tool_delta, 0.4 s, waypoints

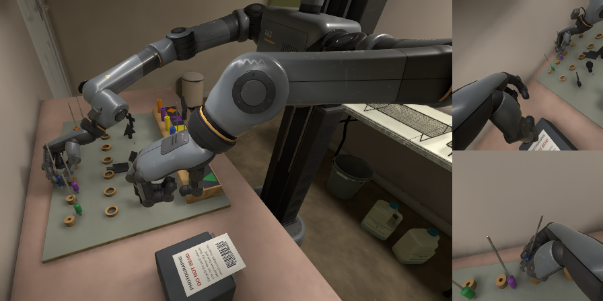R -376 447 419, 5 72 -70, -100 0 -7, 1, tips 18 38 122, 24 55 124, 6 57 124, -13 40 64. L -65 291 251, 0 100 0, 99 0 16, 20, tips 17 -21 108, 26 -72 109, 6 -44 74, -13 -40 66. Base. Camera 1315, 6 60 79, 100 -10 0

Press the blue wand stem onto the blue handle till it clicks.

R523467443499495498499t502523490i499488495m500487493r500500495 L500500500500500500501t500501501i500500499m500500500r500500500 B500500500
